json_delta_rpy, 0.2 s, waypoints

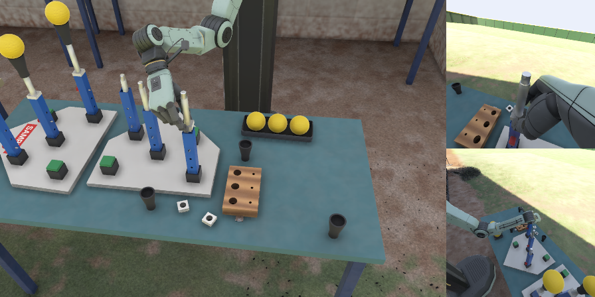R 686 -311 269, 14 44 -89, 96 -26 2, 13, tips 20 36 148, 21 82 150, 8 54 76, -13 52 67. Base. Camera 1535 -266 991, -71 5 -71, 10 99 -3

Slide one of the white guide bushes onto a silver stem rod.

{"arm": {"position": {"x": 0.0, "y": -0.1, "z": -3.1}, "grip": 0.00, "thumb": {"thumb_x": 6.3, "thumb_y": 44.2, "thumb_z": -21.6}, "index": {"index_x": 9.0, "index_y": -48.0, "index_z": -24.0}, "middle": {"middle_x": 0.0, "middle_y": 0.1, "middle_z": 0.0}, "ring": {"ring_x": 0.0, "ring_y": 0.0, "ring_z": -0.1}}, "base": {"forward": 0.2, "left": 0.0, "turn_left": 0.0}}
